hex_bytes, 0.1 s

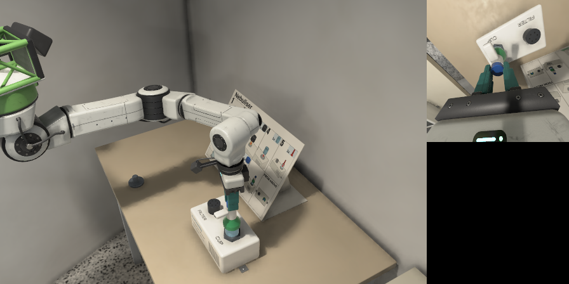R 13 776 773, 0 100 0, -20 0 98, 26. Base. Camera 1758, -3 59 81, 100 5 0

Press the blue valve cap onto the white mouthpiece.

8037FA816800800800FC3800800800
